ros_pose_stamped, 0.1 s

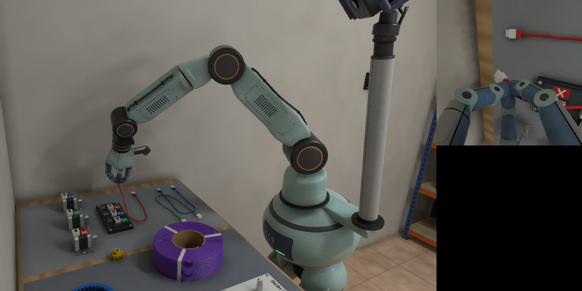R 465 -359 88, -2 -43 -90, 45 80 -39, 0, tips 0 -7 145, 5 1 147, -5 1 147. Base. Camera 727 717 552, -50 -82 -29, -86 51 6
pose: {position: {x: 0.4650, y: -0.3585, z: 0.0879}, orientation: {x: 0.228, y: 0.948, z: -0.217, w: 0.040}}
gripper: {position: 0.0000}
thumb: {thumb_x: 0.0000, thumb_y: -0.0067, thumb_z: 0.1453}
index: {index_x: 0.0052, index_y: 0.0009, index_z: 0.1471}
middle: {middle_x: -0.0049, middle_y: 0.0014, middle_z: 0.1467}
base: {forward: 0.0000, left: 0.0000, turn_left: 0.000}

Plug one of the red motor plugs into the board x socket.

pose: {position: {x: 0.4693, y: -0.3519, z: 0.0994}, orientation: {x: 0.295, y: 0.942, z: -0.137, w: 0.082}}
gripper: {position: 0.0564}
thumb: {thumb_x: 0.0000, thumb_y: 0.0259, thumb_z: 0.1194}
index: {index_x: -0.0358, index_y: -0.0203, index_z: 0.0991}
middle: {middle_x: 0.0361, middle_y: -0.0208, middle_z: 0.0996}
